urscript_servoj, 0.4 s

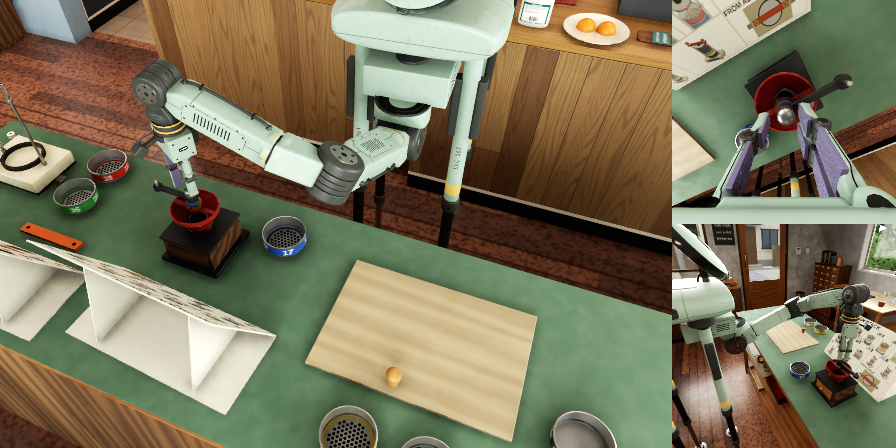R joints 4 111 69 80 -109 -112 122, 579 -385 1022, 0 -1 -100, -56 -83 0, 35. Torso joints 560. Base. Camera 1274 217 1812, -63 -24 -74, -33 94 -2
servoj([0.0660, 1.9362, 1.2111, 1.4018, -1.8961, -1.9598, 2.1337])
rq_move(180)
set_torso([0.560])
set_base([0.000, 0.000, 0.0000])

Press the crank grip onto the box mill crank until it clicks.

servoj([-0.1849, 1.9647, 1.1505, 1.4946, -1.9721, -1.9842, 1.9435])
rq_move(158)
set_torso([0.559])
set_base([0.000, 0.000, 0.0001])
